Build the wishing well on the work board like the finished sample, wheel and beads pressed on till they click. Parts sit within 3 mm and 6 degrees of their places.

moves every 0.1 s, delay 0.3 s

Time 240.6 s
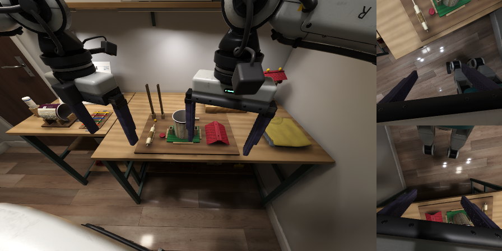C542 R520560303500600500405500531128e587505271 L448562312500600500595500470128e384494273 E518542

hold
B503500504
B511500516
B523501531
B534501545
R499501502 L499501502 B542502557
B547503565
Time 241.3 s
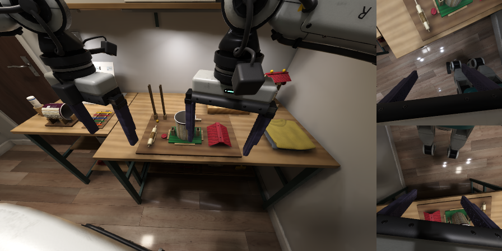C542 R520560303500600500405500531128e587505270 L448562312500600500595500470128e384494274 E518542

B550503569
R499500501 L499501500 B551503570
B549503568
B544503561
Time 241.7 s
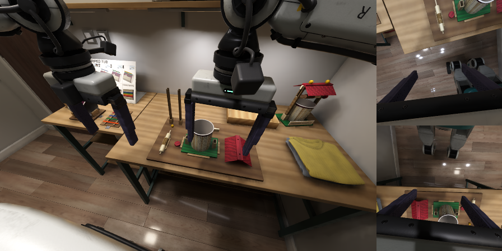C542 R520560303500600500405500531128e588505267 L448562312500600500595500470128e384494273 E518542

B536502551
L500499499 B527501538
B517501524
L501499499
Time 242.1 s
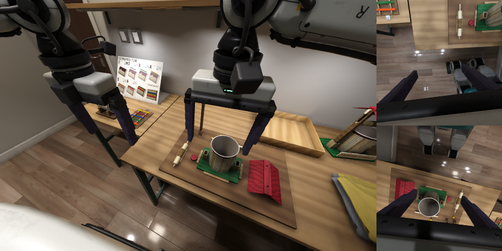C542 R520560303500600500405500531128e587505267 L448562312500600500595500470128e384494273 E518542

R501500499
hold
hold
R500500501
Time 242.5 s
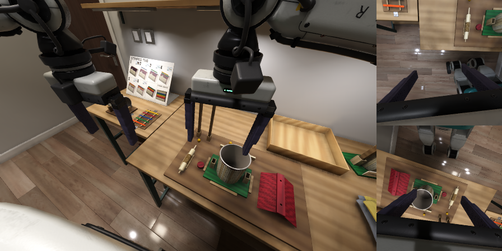C542 R520560303500600500405500531128e587505271 L448562312500600500595500470128e384494273 E518542

hold
L500500500
hold
hold
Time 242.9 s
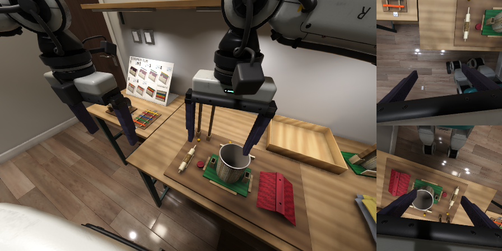C542 R520560303500600500405500531128e587505271 L448562312500600500595500470128e384494273 E518542

hold
E497501
E479505
E449513
E417521
E397526
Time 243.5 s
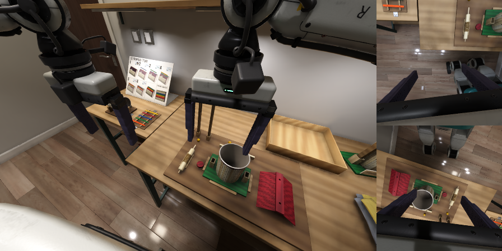C542 R519560303500600500405500530128e587505272 L447562311500600500596500470128e383494272 E518542

E396526
E415521
E447513
hold
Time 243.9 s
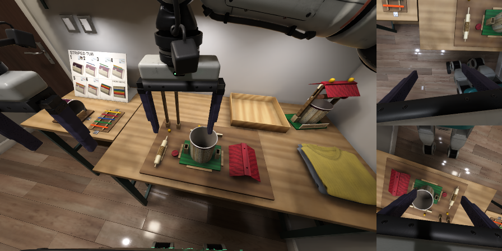C547 R493559306500600500400500496128e567503300 L423560290500600500600500504128e376492231 E498547

hold
hold
hold
hold
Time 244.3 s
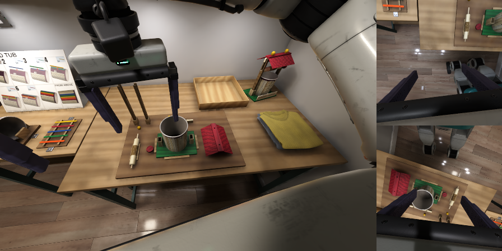C550 R476557303500600500404500473128e549502314 L411559270500600500596500528128e379491202 E484550

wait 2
Le505493498
Le509487497
R500501500500501500460 L499499498500500500460e509487494
R496508503500507500460 L490500486500500500460e499506481
R493516505500513500460 L480502472500500500460e488530468
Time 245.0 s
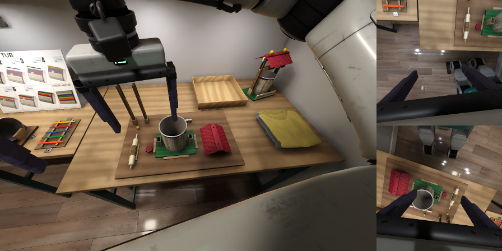C550 R475557303500600500404500472128e549502315 L411559270500600500596500528128e380490201 E484550

R492517505500514500500 L478503469500500500460
R493513504500511500500 L481503474500500500460
R496512505500510500460 L484503477499500501460e490537481
R496512505500510500461 L484504477499500501460e497528480
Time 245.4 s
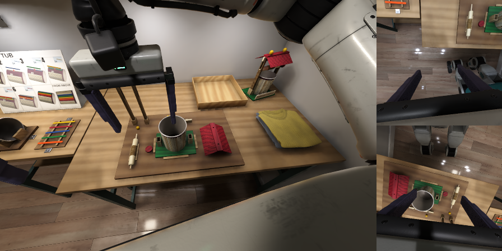C550 R474561304500600500402500482128e548503315 L407559264500600501596500528094e380493193 E484550

R495513504500510500500 L482506476499498501461e507512473
R495514504500511500500 L480507474498496500500e514501468
R496514505500512501500 L479508473498495500500
R495517506501514500500 L479515477499494499500
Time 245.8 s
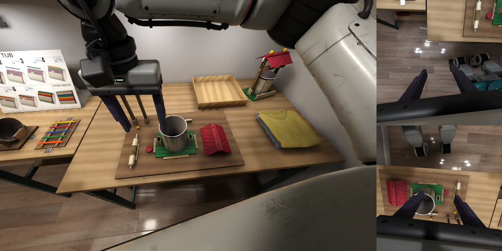C550 R472567306500600500400500499078e546505315 L399561253501600501596499528061e376510183 E484550

R494521507501517500500 L479522483499492499500
R492523508500518500500 L485527501498489499500
R493522510500518500500 L496529521498487498500
R493522511500518500500 L506528536498485498500
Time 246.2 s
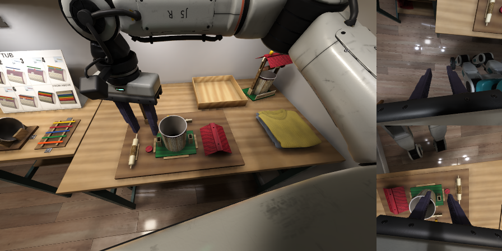C550 R469573308500600500402500518049e544508316 L390566243502600500594498535044e384508169 E484550

R492522511500519501500 L511524543498484498500
R491520510500518501500 L515519545499485498500
R491518510500517500500 L516515544499486498500
R491518508500517500500 L517512544499486498500e490566562
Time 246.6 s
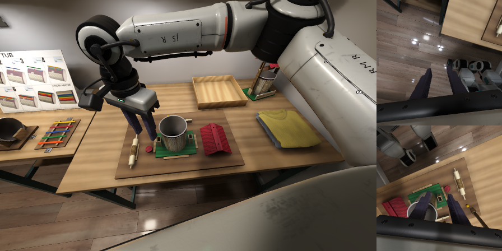C550 R466583312501600500410501544049e541512316 L388578249505600498585497553044e378512176 E484550

R491521507501517500500 L520511547499486498500e499547561
R492523505501518501500 L522509549499486498500
R494524504500518501500 L522509549499486498500
R495525503500518500500 L522508549499486498500
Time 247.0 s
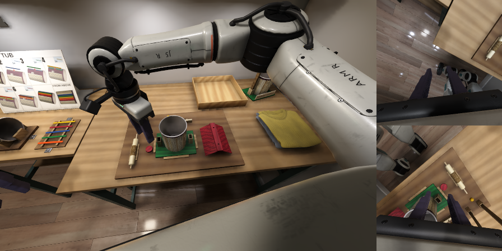C550 R463592316500600499426501567049e537516316 L395585269510599497571495570044e368540202 E484550

R496525501500519500500 L522507549499486498500
R498525501500519501500 L521506549499486498500
R499525500500518501500 L521504550500486498500
R500519501501514500500 L521503550500486498500
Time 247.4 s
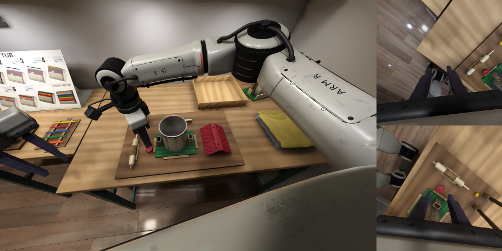C550 R459603318500600500446501584049e533522316 L404589290514599496554496584044e373553228 E484550

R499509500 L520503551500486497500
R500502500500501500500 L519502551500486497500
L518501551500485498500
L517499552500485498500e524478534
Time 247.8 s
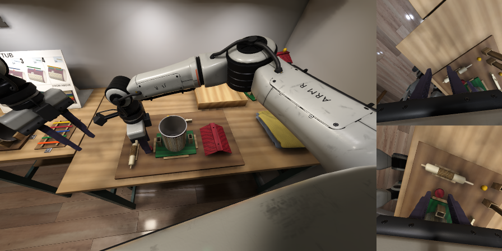C550 R459613318500600500470500596049e532527315 L413590312518598497535497594044e382555248 E484550

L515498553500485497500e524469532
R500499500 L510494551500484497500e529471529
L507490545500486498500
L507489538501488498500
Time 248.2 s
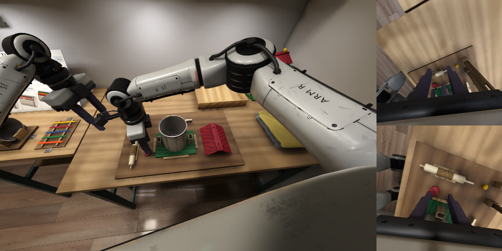C550 R459613318500600500471500596049e531527315 L421591334522598498514499599044e394550265 E484550

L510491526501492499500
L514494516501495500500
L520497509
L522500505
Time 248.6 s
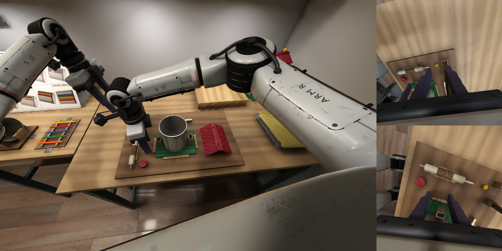C550 R459613318500600500471500596049e532527315 L426587353526597501493501600044e409537279 E484550

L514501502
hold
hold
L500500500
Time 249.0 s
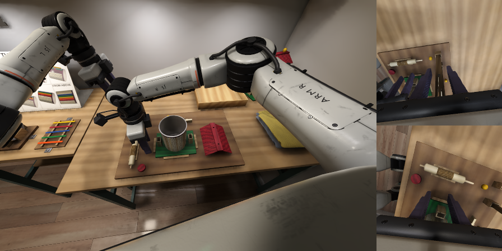C550 R459613318500600500471500596049e532527316 L434585358525597502488501599044e417534282 E484550

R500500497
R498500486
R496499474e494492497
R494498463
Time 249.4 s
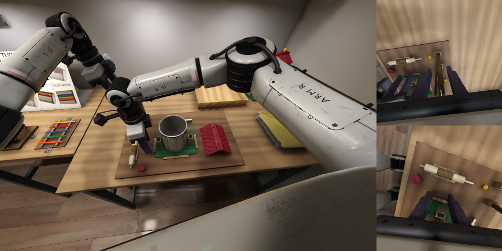C550 R459613318500600500471500596049e532527316 L435585358525597503488500599044e416535282 E484550

R493498459
R494500466
R496502478
R498502489
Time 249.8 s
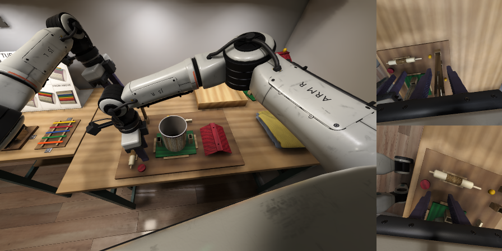C550 R457613308500600500471500596049e529524314 L435586358525597503488500599044e416535282 E484550

R500501496500500500500
hold
hold
R499509501
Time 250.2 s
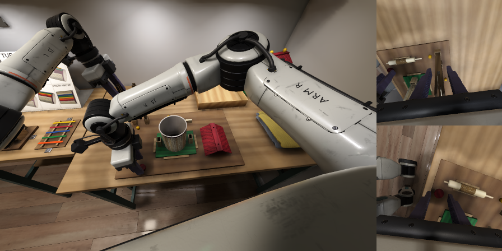C550 R456613298500600500471500596049e526524313 L435586358525597503488500599044e416535282 E484550

R500518501
R500518500
R500512500
R500505500
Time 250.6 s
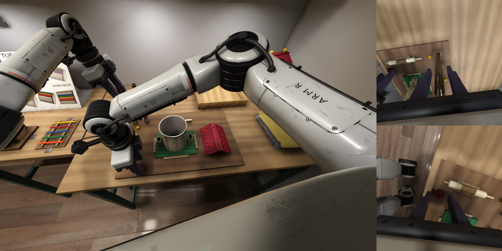C550 R455615298500600500471500596049e526525313 L435586358525597503488500599044e416535282 E484550

hold
hold
R500500500500500501460 L500500500500500500460
R500500500500500500460 L500500500500500500460
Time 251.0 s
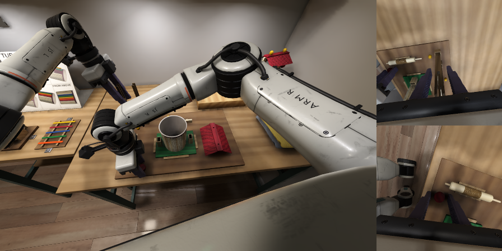C550 R455620297500600500471500596049e525528312 L435586358525597503488500599044e416535282 E484550

R500500500500500500460 L500500500500500500460
R500500500500500500461
hold
L500500500500500500477
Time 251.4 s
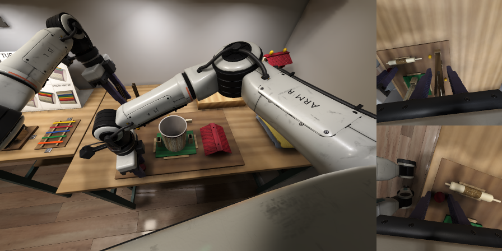C550 R456620298500600500471500596039e525528313 L435586358525597503488500599044e416535282 E484550

hold
hold
R500498500500500501500 L500498500
R499487501499500504500 L500486500
R499473503499500508500 L500473500
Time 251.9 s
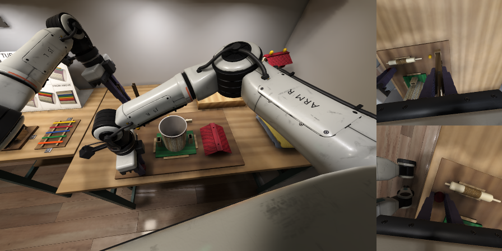C550 R456620298500600500471500596029e525528313 L435586358526597503488500599018e416535282 E484550

R502464508498500513500 L500469500
R505462512498500517500 L500474497
R507463517497500518500 L501485487
R509466520497500517500 L501495476
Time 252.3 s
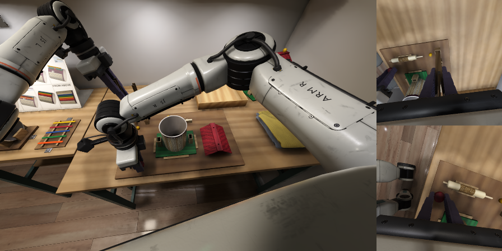C550 R455612298491600500471498596029e530525315 L435578358526597503488500599018e417531283 E484550

R511470522498500517500 L504502466500500499500e459523478
R514473522498500516500 L510504460e459515475
R517475523498500516500 L520503457e465503476
R519476526498500518500 L531501459e476499481
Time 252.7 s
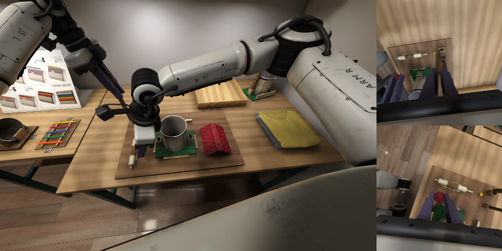C550 R459596306464593496473493596029e553520320 L436572351525597504488499599018e410531279 E484550

R523478527498500519500 L540498465
R526481527497500518500 L545495473
R528485526497500518500 L548494481
R530487525498500518500 L548493488
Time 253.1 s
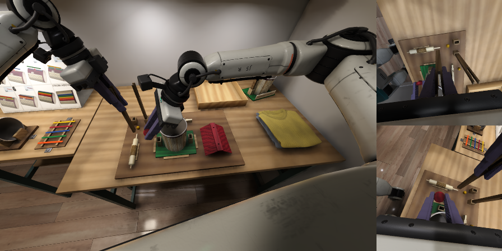C550 R467585317441581494475489596029e578525319 L446573333525597505488499599018e395535269 E484550

R533490522498500519500 L541496493
R535493520498499519500 L530501497
R536496517498499519500 L517503499
R537498513498500518500 L506502500501500499500
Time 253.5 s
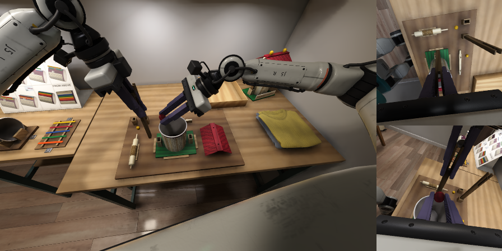C550 R479579328421561492479486597029e601535310 L466571326525597503488500599018e399535273 E484550

R539500509498500518500
R540501506498499519500
R541501503498499519500
R541501500498500519500e513507480 L500500500
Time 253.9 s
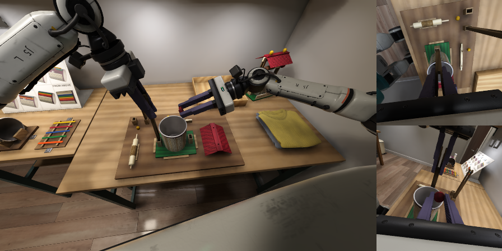C550 R496577335408537490483484597029e616546297 L472572325526596504488499599018e404535276 E484550

R536501498499500517500e509504486
R528500498499500513500
R517500498499499508500
R506500498
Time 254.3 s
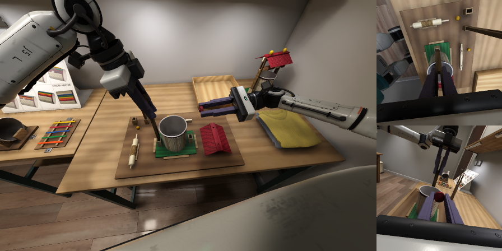C550 R514577336401510489488483598029e623550286 L472571325526596504488499599018e403535275 E484550

hold
R499500500500500500500
hold
L500502500499500500500
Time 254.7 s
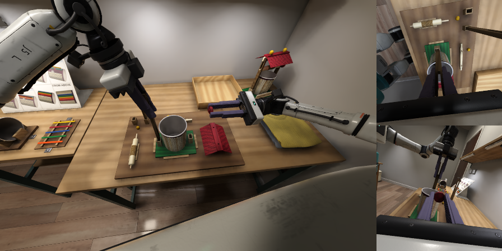C550 R521577336401500489489483598029e625551283 L472571325526596504488499599018e403535275 E484550

L500504499
L500508499499500501500
L500511500
L500515500
L499520500
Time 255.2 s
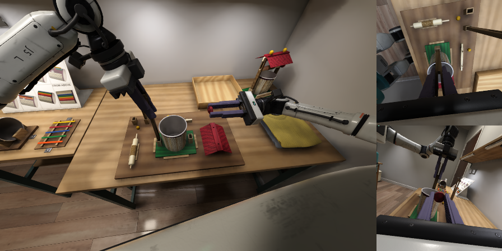C550 R521577336401500489489483598029e625551283 L472572325526596503488500599018e404535276 E484550

L500521500
L500517500
L500511500
hold
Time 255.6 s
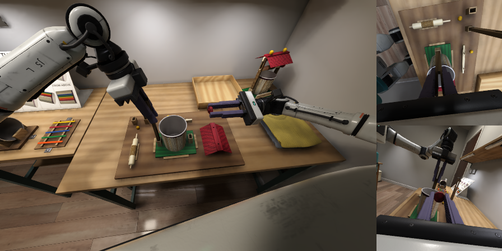C550 R520577336401500489489483598029e625551283 L472578325525597503488500599018e403538275 E484550

hold
R500500500 L500502500500500500522
hold
hold
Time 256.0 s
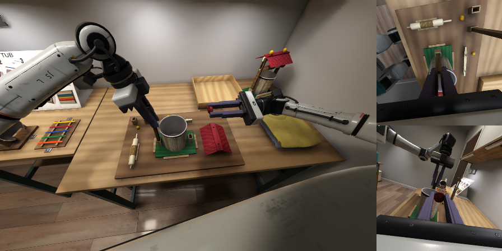C550 R520577336401500489489483598029e625551284 L472583325525597503488500599018e403541275 E484550

hold
hold
L492499499
L479499497
L475499499
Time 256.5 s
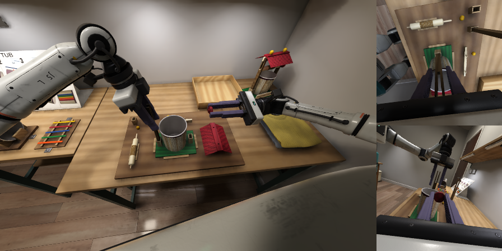C550 R520577336401500489489483598029e625551283 L472584325525597503488500599040e403541274 E484550

L479498504500500500504
L486496517
L493493532
L499495543500501500500
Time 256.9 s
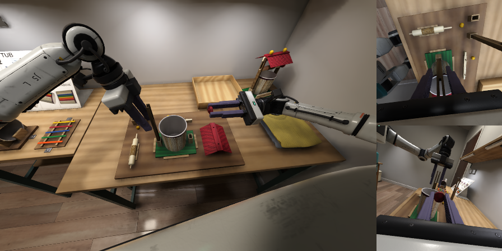C550 R521577336401500489489483598029e625551283 L465583325525597503488500599040e398541271 E484550

L503500549
L502505549
L498509547
L491509539
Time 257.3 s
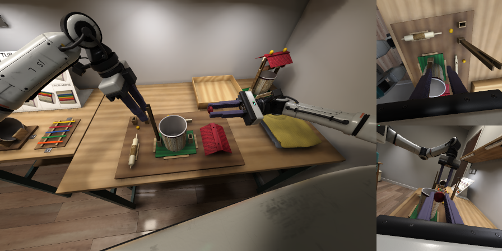C550 R520577336401500489489483598029e625551283 L461581337526597502489501599044e404538276 E484550

L482507525
L475504513
L474502504
L479501500
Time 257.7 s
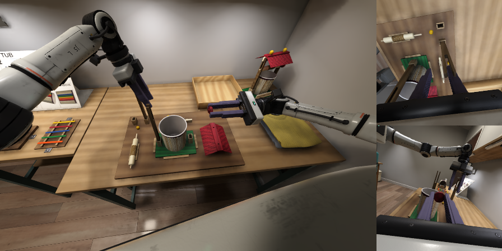C550 R520577336401500489489483598029e625551283 L460584356526597501489501599044e422533284 E484550

hold
L498500500
hold
hold
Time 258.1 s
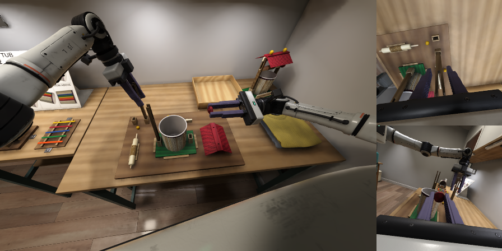C550 R521577336401500489489483598029e625551283 L450585359526597503489500599044e421532284 E484550

L500500500500500500460
L500500500500500500460
L500500500500500500460
hold
L500500500500500500464
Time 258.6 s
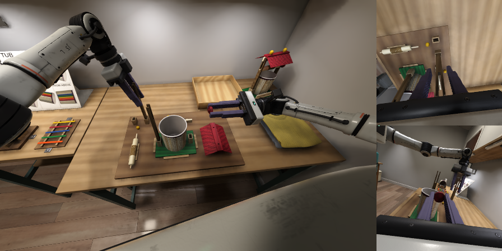C550 R521577336401500489489483598029e625551283 L449585359526597503489500599044e421532284 E484550

hold
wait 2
L500494500
L500480500
L501469500
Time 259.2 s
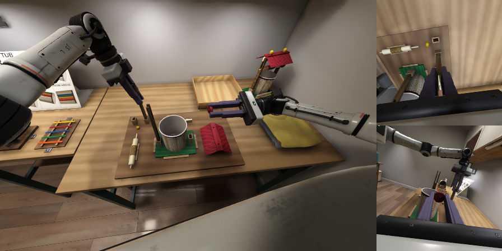C550 R520577336401500489489483598029e625551283 L449585359525597503489500599018e421532284 E484550

L503465500
L509469498
L521477496
L533486494
